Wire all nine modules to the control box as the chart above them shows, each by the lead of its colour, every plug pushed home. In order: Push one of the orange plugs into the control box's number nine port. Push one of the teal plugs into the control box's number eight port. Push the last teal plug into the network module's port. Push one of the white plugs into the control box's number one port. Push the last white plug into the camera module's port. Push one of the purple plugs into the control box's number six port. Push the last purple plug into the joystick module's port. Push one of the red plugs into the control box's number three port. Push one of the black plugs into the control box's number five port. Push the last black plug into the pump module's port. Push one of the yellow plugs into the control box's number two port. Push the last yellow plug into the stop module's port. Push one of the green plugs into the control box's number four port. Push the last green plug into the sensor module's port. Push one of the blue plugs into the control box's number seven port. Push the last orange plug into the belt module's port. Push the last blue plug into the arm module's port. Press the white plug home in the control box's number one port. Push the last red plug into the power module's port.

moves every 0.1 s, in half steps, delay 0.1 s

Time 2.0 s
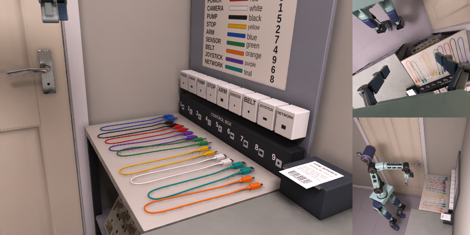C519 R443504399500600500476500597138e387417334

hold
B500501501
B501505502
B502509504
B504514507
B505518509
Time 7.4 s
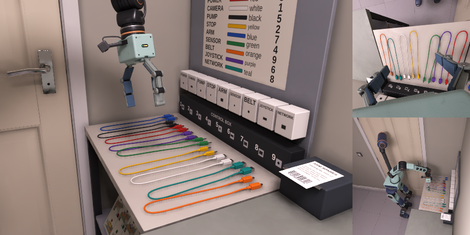C519 R479559443516596479440526575138e432441395

R553522475522494491500e527542404
R555512475523496490500e519544401
R554504474525498489500e509546399
R552498468523500487500e502548397
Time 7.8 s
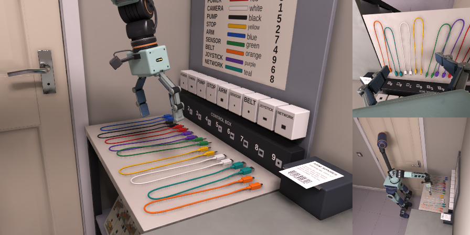C519 R492565437522597497437517576138e438450374

R545496460520504490500e495552400
R540496451519508491500e488558401
R537494446518510490500e482560404
R536488444516510488500e476558412
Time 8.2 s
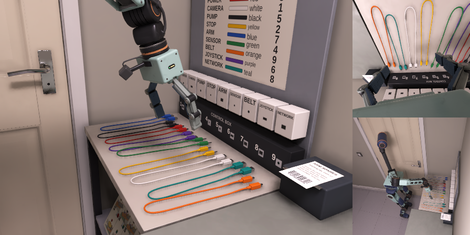C519 R503564428530595512440509580138e438462352

R536484441515512490500e471558419
R535480440515512490500e466554426
R533476441513512488500e463544437
R530476444511512488500e465544445
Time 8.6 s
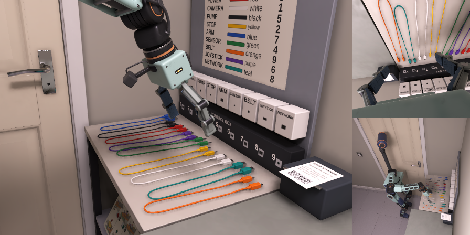C519 R511561415538590520448503585138e431475334

R526476445509512489500e465542451
R523478448506512489500e467534460
R518482454506510489500e474530470
R515484465506508492500e475520474
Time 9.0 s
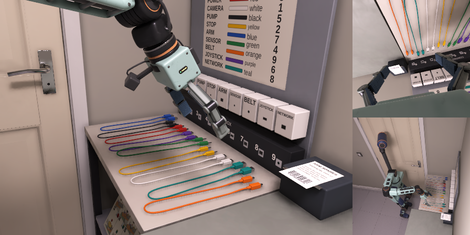C519 R516555403547585522456501590138e424483323

R512488471503506495500e481516482
R507492481502504496500e487510488
R505494490e495508494
Re499502499
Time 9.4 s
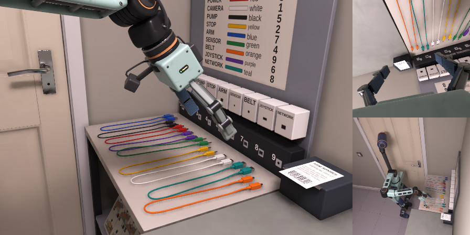C519 R519553397552582523460500592138e419487319

hold
hold
hold
R510516505500502500460
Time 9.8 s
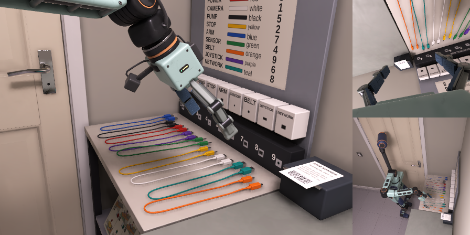C519 R519552396553582523460500592138e419488319

R522536513500502500460
R541560522500500500460e541538522
R552578529500500500460e552552532
R558586532500500500460e553552539
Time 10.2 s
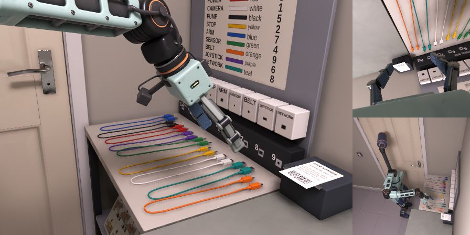C519 R524560399553582523461500592117e425492322

R560588532499500499460e553554544
R559584531499502499460e550556547
R555582529500502500460
R540562521501500499460
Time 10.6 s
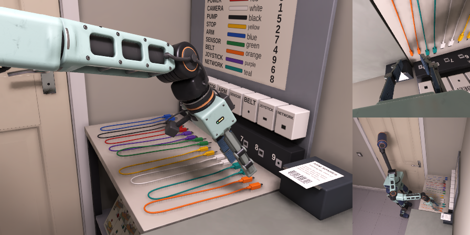C519 R539581407552582522461500592052e437504332

R525538513500500497473
R512516505
R504506502
hold
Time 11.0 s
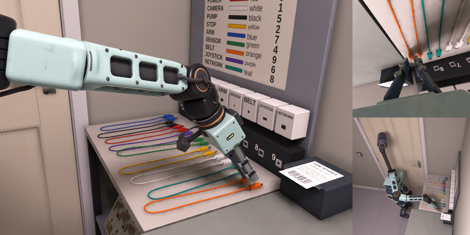C519 R544588409553582522461500592018e441510338

hold
hold
R506506500
R511512504
R512520505e508520512
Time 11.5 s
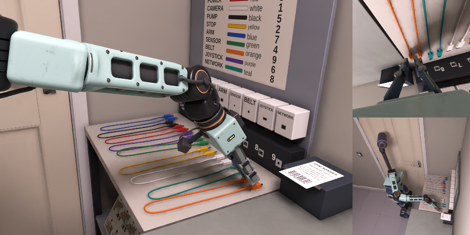C519 R544589409553582522461500592018e442510338

R510522502
R507520502
R503514503
R501508501
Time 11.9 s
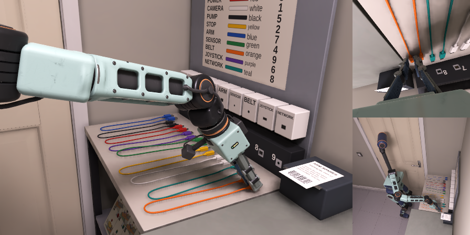C519 R546594410553582522461500592018e443513340

hold
hold
R500500500500500500482
hold
hold
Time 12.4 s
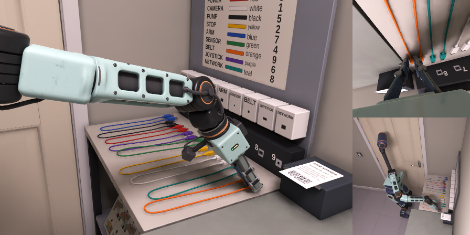C519 R546594410553582522461500592015e443514341

hold
hold
hold
R503488500
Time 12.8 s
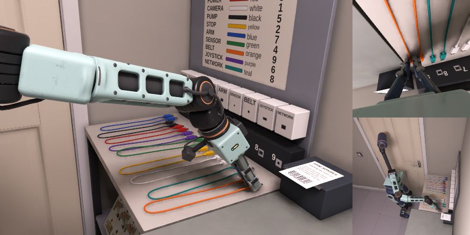C519 R546594410553582522461500592011e443514341

R507476505
R522460516500498500500
R536454529500496500500e519486531
R541466541500492500500e524498543
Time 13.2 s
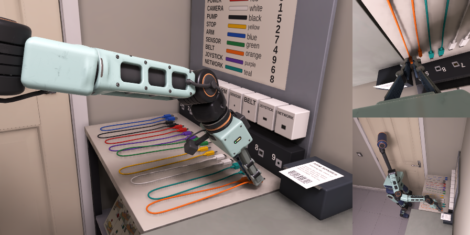C519 R549589411553582523460500592010e445511342

R538488543499492499500e525506547
R529502533500494497500
R517506517
R510504505
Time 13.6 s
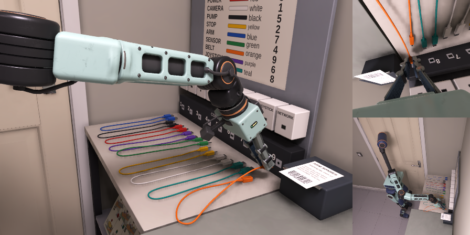C519 R557585420551582525455500590010e450512352

hold
R501500501
hold
hold
hold
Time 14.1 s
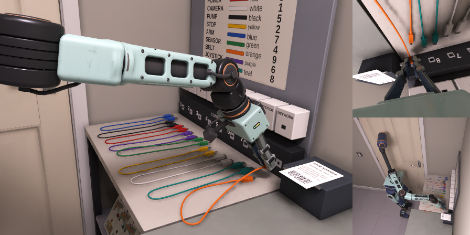C519 R558586421552582526455500589010e450512353

R501500501
R504500504
R508500506500500503500
R511498506
